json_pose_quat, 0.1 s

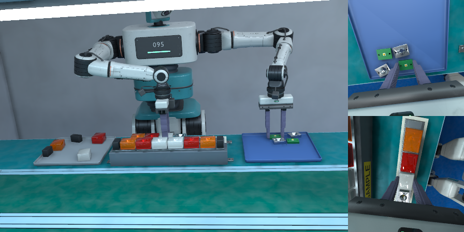R 349 22 39, 0 0 -100, -100 6 0, 45. L 347 470 19, 0 0 -100, -5 -100 0, 45. Base. Camera 1877 177 659, -94 -7 -33, -5 100 -7
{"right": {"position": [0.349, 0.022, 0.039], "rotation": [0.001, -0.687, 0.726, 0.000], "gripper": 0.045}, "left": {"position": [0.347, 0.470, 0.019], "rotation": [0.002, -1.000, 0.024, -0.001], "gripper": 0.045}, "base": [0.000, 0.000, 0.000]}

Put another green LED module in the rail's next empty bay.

{"right": {"position": [0.349, 0.022, 0.035], "gripper": 0.035}, "left": {"position": [0.347, 0.470, 0.018], "rotation": [0.001, -1.000, 0.024, 0.000], "gripper": 0.035}}
